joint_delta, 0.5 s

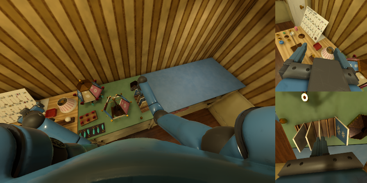R joints -17 24 71 0 -96 85, 562 -70 142, 0 0 -100, 93 36 0, 3. L joints 58 0 128 0 -65 1, 349 648 387, 47 76 -46, 85 -52 1, 94. Torso joints 782. Base. Camera 100 -4 934, 54 -3 -84, -6 -100 0

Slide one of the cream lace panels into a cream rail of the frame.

R496495567498443479497 L501500500501500500500 B500500500
